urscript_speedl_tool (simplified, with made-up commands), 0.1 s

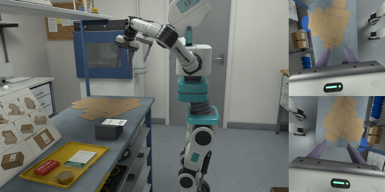R -47 190 1822, -35 92 -17, -93 -31 22, 90. L -131 190 1395, -26 92 29, 94 31 -14, 56. Base. Camera 1400, -1 26 96, 100 3 0

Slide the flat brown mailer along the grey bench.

right: speedl(in_tool([-0.001, -0.003, 0.032, -0.01, -0.01, 0.04]), a=5)
right: rq_move(76)
left: speedl(in_tool([-0.001, -0.012, 0.042, -0.01, 0.01, 0.04]), a=5)
left: rq_move(143)
set_base([0.000, 0.000, 0.00])
